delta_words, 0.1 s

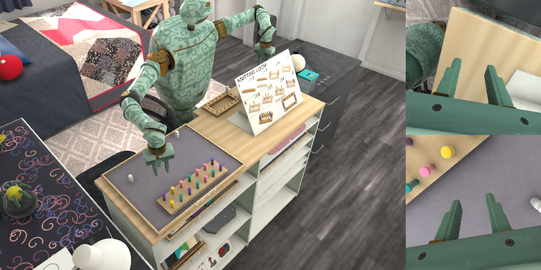R -184 955 847, 1 100 1, -94 1 -35, 36. L 336 949 1663, 0 100 0, 78 0 -63, 36. Base. Camera 1050, -1 67 74, 100 2 0

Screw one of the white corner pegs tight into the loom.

R left 7 down 14 near 15 cw 4 tipleft 1 L right 0
